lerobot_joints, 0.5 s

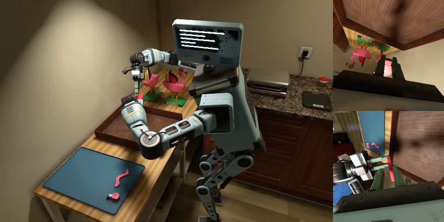R joints 120 22 -79 80 -61 75 47, 530 18 311, -12 62 -78, 15 -76 -63, 25. L joints 105 47 -74 107 105 -53 -25, 518 76 245, 15 -75 -64, 98 19 1, 18. Torso joints 426. Base. Camera 45 1178 1010, 21 -80 -56, -97 -23 -3
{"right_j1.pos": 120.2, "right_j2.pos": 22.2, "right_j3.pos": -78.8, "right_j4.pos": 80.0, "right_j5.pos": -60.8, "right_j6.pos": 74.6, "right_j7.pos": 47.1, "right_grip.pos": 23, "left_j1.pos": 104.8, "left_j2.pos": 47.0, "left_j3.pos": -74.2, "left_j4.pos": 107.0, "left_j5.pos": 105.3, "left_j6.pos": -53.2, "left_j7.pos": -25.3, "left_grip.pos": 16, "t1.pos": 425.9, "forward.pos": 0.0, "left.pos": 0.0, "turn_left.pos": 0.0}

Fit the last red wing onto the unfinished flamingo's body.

{"right_j1.pos": 117.5, "right_j2.pos": 20.6, "right_j3.pos": -80.2, "right_j4.pos": 80.8, "right_j5.pos": -62.9, "right_j6.pos": 71.6, "right_j7.pos": 46.8, "right_grip.pos": 27, "left_j1.pos": 104.9, "left_j2.pos": 47.0, "left_j3.pos": -74.2, "left_j4.pos": 107.0, "left_j5.pos": 105.3, "left_j6.pos": -53.2, "left_j7.pos": -25.3, "left_grip.pos": 0, "t1.pos": 425.9, "forward.pos": 0.0, "left.pos": 0.0, "turn_left.pos": 0.0}
